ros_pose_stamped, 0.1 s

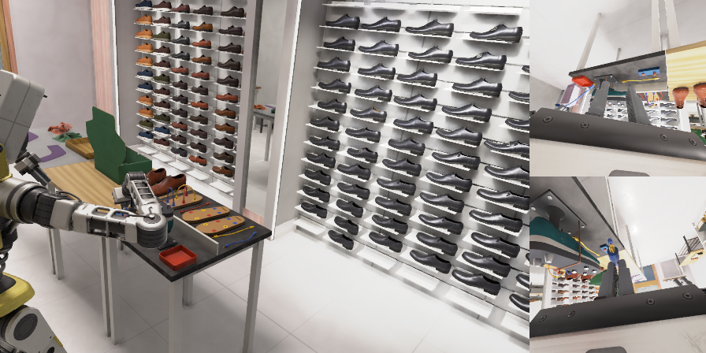R 398 -190 257, 39 56 -74, -83 56 0, 5. L 397 205 265, 31 -53 -79, 87 50 0, 29. Base. Camera -721 -1109 944, 89 29 -36, 34 -94 10
right_pose: {position: {x: 0.3977, y: -0.1902, z: 0.2567}, orientation: {x: -0.435, y: 0.823, z: 0.168, w: 0.323}}
right_gripper: {position: 0.0046}
left_pose: {position: {x: 0.3970, y: 0.2053, z: 0.2652}, orientation: {x: 0.474, y: 0.818, z: -0.164, w: 0.281}}
left_gripper: {position: 0.0289}
base: {forward: 0.0000, left: 0.0000, turn_left: 0.000}

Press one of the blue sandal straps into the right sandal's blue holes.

right_pose: {position: {x: 0.3738, y: -0.2004, z: 0.2940}, orientation: {x: -0.452, y: 0.821, z: 0.168, w: 0.304}}
right_gripper: {position: 0.0002}
left_pose: {position: {x: 0.3969, y: 0.2052, z: 0.2653}, orientation: {x: 0.474, y: 0.818, z: -0.163, w: 0.281}}
